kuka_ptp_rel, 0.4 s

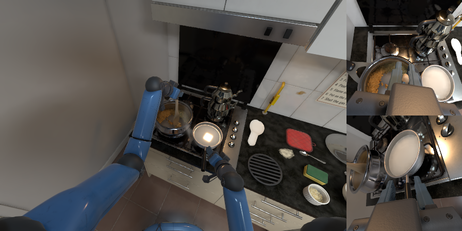R joints -1 -25 125 6 -45 37, 463 -197 201, 82 8 -57, -32 -76 -56, 42. L joints -15 36 86 18 -78 -21, 719 -31 366, 57 -47 -67, -64 -77 0, 14. Torso joints 839. Base. Head 0 50. Camera 107 0 911, 64 0 -77, 0 -100 0

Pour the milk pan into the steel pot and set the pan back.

L: PTP_REL {A1 0.80, A2 2.64, A3 -5.05, A4 0.75, A5 2.06, A6 -1.46}
L: GRIP(0.2)
